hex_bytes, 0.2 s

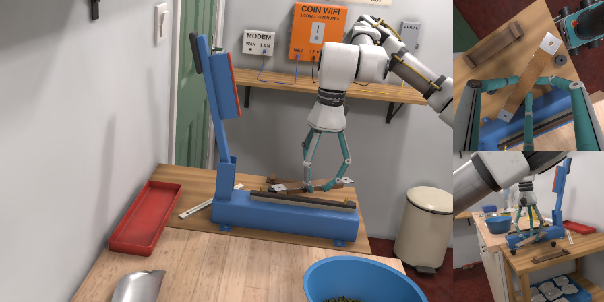R 246 488 994, 0 100 0, 37 0 -93, 34, tips 0 -27 199, 18 11 198, -18 11 199. Camera 545, 3 39 92, 100 -8 0

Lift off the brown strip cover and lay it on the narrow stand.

8547E38567E0806746E54800800800800800800800800800
